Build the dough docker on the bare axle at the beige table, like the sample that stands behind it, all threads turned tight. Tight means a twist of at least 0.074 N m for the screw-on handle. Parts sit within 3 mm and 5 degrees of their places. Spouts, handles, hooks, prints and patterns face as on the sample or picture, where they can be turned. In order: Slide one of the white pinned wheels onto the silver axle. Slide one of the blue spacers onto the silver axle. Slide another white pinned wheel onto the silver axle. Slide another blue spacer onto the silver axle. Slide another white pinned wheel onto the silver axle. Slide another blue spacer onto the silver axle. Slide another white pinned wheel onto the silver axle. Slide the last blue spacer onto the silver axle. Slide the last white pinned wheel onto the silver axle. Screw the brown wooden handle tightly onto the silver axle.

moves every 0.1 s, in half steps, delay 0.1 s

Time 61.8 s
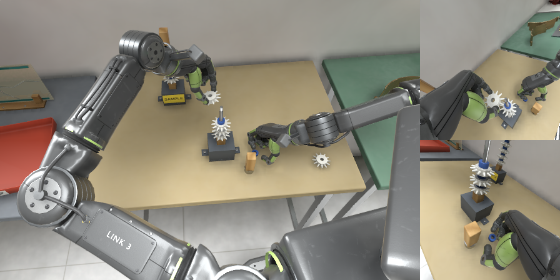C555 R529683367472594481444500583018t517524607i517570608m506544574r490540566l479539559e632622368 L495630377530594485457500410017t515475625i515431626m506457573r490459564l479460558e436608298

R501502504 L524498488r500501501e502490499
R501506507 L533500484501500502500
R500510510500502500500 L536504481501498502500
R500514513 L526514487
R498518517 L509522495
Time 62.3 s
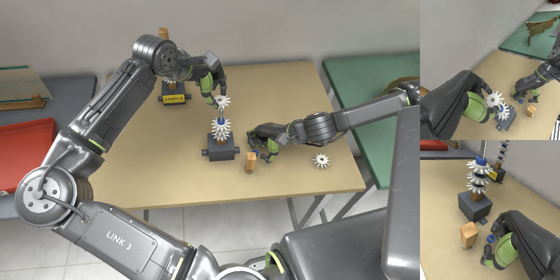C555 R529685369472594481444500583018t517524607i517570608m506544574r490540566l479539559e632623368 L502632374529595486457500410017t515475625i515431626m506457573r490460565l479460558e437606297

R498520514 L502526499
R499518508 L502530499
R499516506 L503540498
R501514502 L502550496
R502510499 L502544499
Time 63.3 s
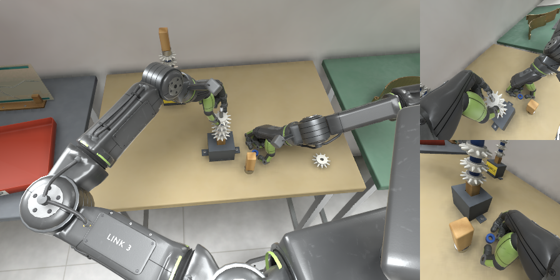C555 R528691372472594481444500583018t517524607i517570608m506544574r490540566l479539559e631627368 L502647374530594486458500409017t515475625i515431626m506457573r490460565l479460558e435613296

R502502499 Lt500499500i500501500
Ri501494500 Lt500501500i500499500
Ri500496500 L503496498t500504500i500497500
Rt500501500 L502494499t500506500i500495500
Rt500502499 L502490499t500513500i500487500m500500501l500500501
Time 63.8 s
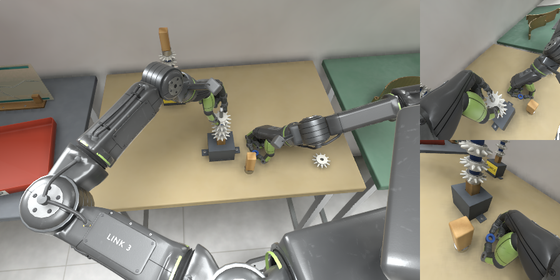C555 R528692372472594481444500583010t518529607i518563609m506544574r490540566l479539559e631628368 L502647374530594486458500409020t515478625i515429626m506457573r490460565l479460558e435613296

Rt499499499i500498499 L500482500r500500501
R502496499t500502498i501495497m500500498r500500498l500500499 L497478500m500500501
R502486499t500504498i501493496m500500497r500500497l500500497 L493480498
R502472499i501494497m500500497 L486484496
R500450500t500505498i501494498m500500497r500500497l501500497 L474488493e494496487
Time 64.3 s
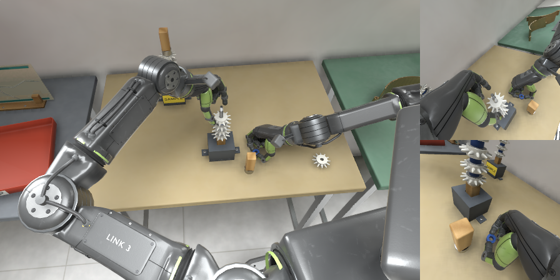C555 R528690372472594481444500583007t518530606i518561607m506544572r490540564l479539557e631627368 L500643374530594486457500409038t515489625i515417626m506457574r490460566l479460559e435612296

R498430504502498499500i501493498m500500497r500500497 L463490491e491498479
R493414508502494499500m500500497l501501498 L453492489e489500473
R490408510500494500500t500503498i501494497m500500497r500500497l500500498 L448492486
R484402512500494500500t500502499i501495498m500500497l500500498e492434496 L441496483l500500501
R480404513500494500500t500501499i501496498m501500497r500501498l500501498e483438495 L441500483
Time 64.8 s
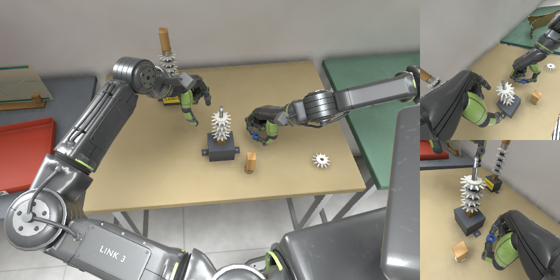C555 R526669374472594480442500581007t518531606i518561608m506544567r490540560l479540554e631614368 L488641371530594486458500409038t515489625i515417626m506457574r490460566l479461559e433612290

R473404514t500500499m500501499l500501499e476448496 L441504483
R466408512500496500500i500497499m500500501r499502500l500500501e469456497 L442506482
R458412508t499499499i500498499m500500503r500501502l500500502e459456497 L448510483
R453418505500496500500t499500499m500499503r500500503l500499503e451460496 L455512485
R448430503t500501500i501497499m500500502r500500502l500500501 L463510486
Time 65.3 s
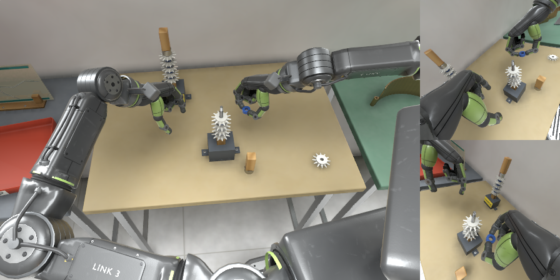C555 R517644377473594479438500579008t518529606i518561608m506544567r490541560l478540554e624599367 L472643367530594485457500410038t515490625i515417626m506457574r490460566l479461560e430614281

R450446501501498502500t500504499i501495498m500501500r500500499 L471508490
R462464500501498502500t500505498m500501498r500501497l501501498 L482504494501500502500
R476480499i501494498m500500497l501501498 L491502495
R489490499t500503498i501495498m500500497r500501498l500501498
Rt500502499m500500499l500500499
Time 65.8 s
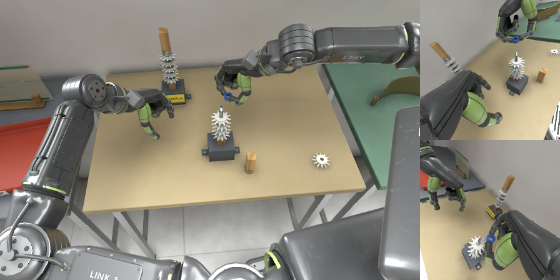C555 R506634377474594479436500577007t518531606i518561608m506544566r490542558l479541553e612594366 L466645365529595486457500410038t515490625i515417626m506457574r490460566l479461560e429616278

Rt500501499i500496498m500500501r500500501l500499501
Rt499500499m500500503r500499502
Rm500499503r500499503l501499502
Ri500497499m500499503r500499503l501499502
R499500496m500500503l500500503
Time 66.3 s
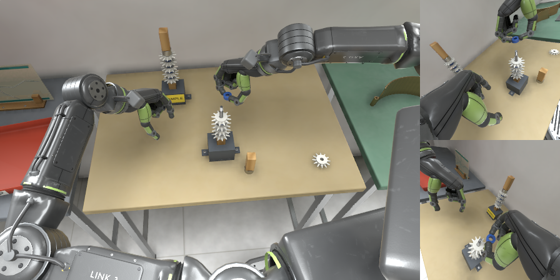C555 R505634377473594479437500577007t518530606i518561608m506544568r490541560l479540554e611594366 L466645365529595486457500410038t515490625i515417626m506457574r490460566l479461560e429616278

R490504487501500502500l500500502
R485510484
R486520486t500501500
R491524489500500503500
R498526494
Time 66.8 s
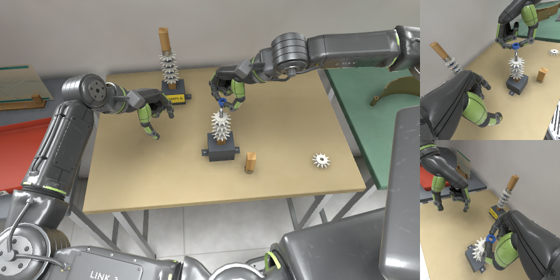C555 R502637375473594479437499577008t517530607i518561608m506544570r490541562l479540557e609595366 L466645365529595486457500410038t515490625i515417626m506457574r490460566l479461560e429616278

R503528498
R504536499t500500499r500500501
R502538499m500500501
R502532499i500498499l500500501
R502520499r500500501
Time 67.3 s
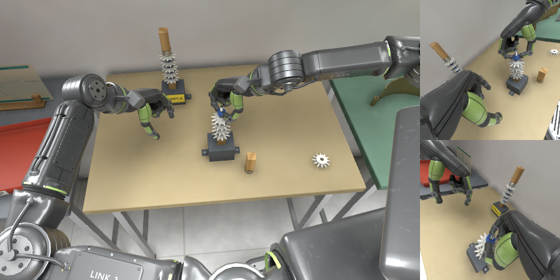C555 R502647375472594479437498577008t518529607i518561608m506544571r490541563l479540557e609599367 L466645365529595486457500410038t515490625i515417626m506457574r490460566l479461560e429616278

Ri500497499
R503500498t500502500l501500500
Rt500503499i501497499m500500499r499500499l501500499
Rt500502499m500500498r499500498l500500498
Rt500501499i500498499m500500499r500500499l500500499
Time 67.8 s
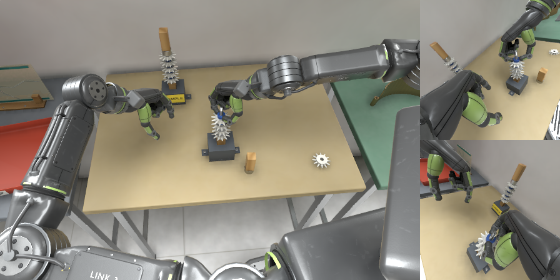C555 R502649374472594479437498577007t518530607i518561608m506544571r490541563l479540557e608600368 L466645365529595486457500410038t515490625i515417626m506457574r490460566l479461560e429616278

R503496500t500499500i499500500m500500501r501500501l500500501
Rt499497501i499502500
Rt499495500i499504500r500500501
R503492498t499492500i499509499m500500501r500500501l500500501
R504480499t499496499i499507499m500500502r500500502
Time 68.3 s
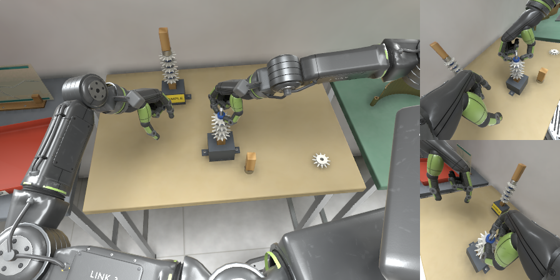C555 R502649375472594479437498577013t517526607i517564608m506544571r491541564l479540558e609600368 L466645365529595486457500410038t515490625i515417626m506457574r490460566l479461560e429616278

R514470502t500499500m500500503l500500501
R531466503
R558476499t500501500l500500501
R586490495r499499501e579492493
R602504493499500498500
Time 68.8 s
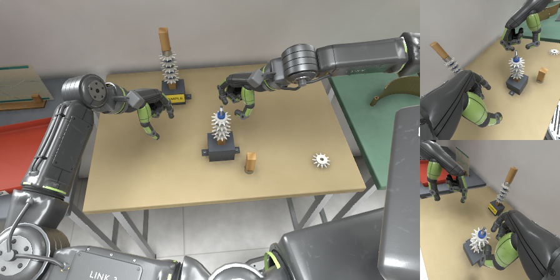C555 R511642375472594479437498577018t517524607i517570608m506544574r491541565l478540559e615598367 L466645365529594486457500410038t515490625i515417626m506457574r490460566l479461560e429616278

R607518489
R606532485l501499500
R602538483
R599542480
R597548477e588530460
